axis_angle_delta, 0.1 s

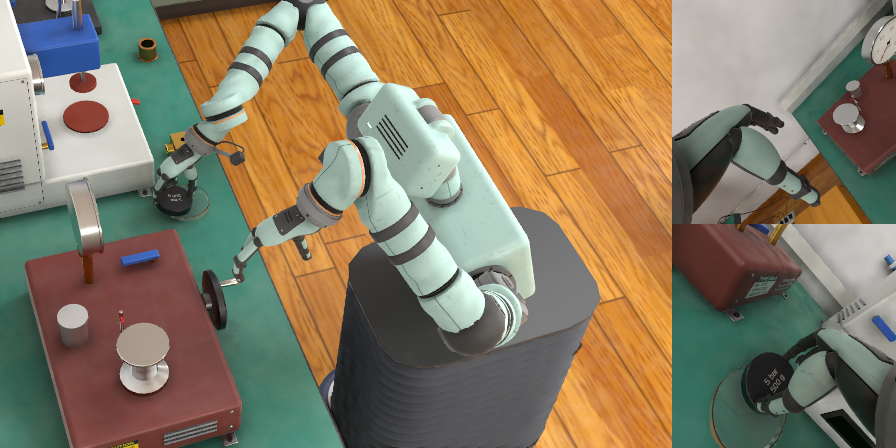R 512 -316 38, 9 7 -99, 99 11 9, 39, tips 13 4 105, 12 74 105, 6 38 53. L 518 211 467, 0 0 -100, -100 0 0, 81, tips 13 10 103, 18 -89 104, 3 -89 105. Camera 910 1103 1685, -31 -58 -75, -93 36 10

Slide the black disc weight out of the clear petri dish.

right position: 0.3 0.1 -0.2; rotation: -0.09 1.00 0.00 8.3; gripper: 2.4; thumb: 0.2 2.7 -0.4; index: 0.3 -2.5 -0.3; middle: 0.0 0.0 0.0
left position: 0.1 0.0 0.0; rotation: 0.18 0.98 -0.01 0.1
